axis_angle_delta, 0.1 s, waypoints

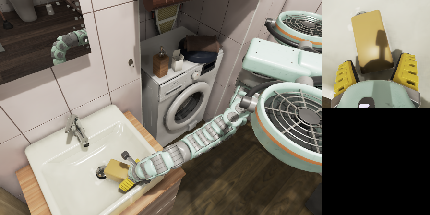R 567 428 -27, 49 -1 -87, -2 -100 0, 80. Camera 332 711 815, 25 -61 -75, -90 -44 5

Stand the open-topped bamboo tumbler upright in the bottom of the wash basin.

position: -0.1 -0.1 0.0; rotation: -0.81 0.23 0.54 0.1; gripper: 8.0
